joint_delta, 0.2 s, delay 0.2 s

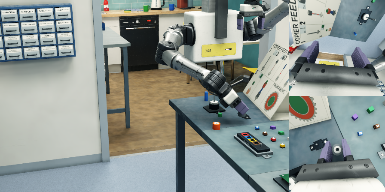R joints 87 30 -102 57 138 -52 112, 709 -166 63, 19 68 -71, 97 -26 1, 29. L joints 122 15 -89 90 121 -98 78, 449 -9 367, 0 0 -100, 0 -100 0, 94. Torso joints 274. Camera 2147 -939 620, -93 22 -30, 24 97 -3

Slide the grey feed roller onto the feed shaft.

R594644453751448564635471 L500500500501500500500500
